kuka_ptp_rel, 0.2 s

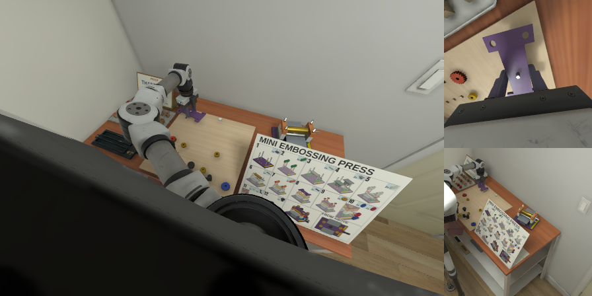R joints -68 94 106 59 79 79 -70, 750 417 66, 0 0 -100, 99 -17 0, 43. Torso joints 682. Base. Head 22 56. Camera 236 27 641, 52 21 -83, 37 -93 0

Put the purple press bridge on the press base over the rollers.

PTP_REL {A1 -0.68, A2 3.09, A3 -1.07, A4 6.91, A5 -0.92, A6 0.88, A7 -7.72}
GRIP(29.8)
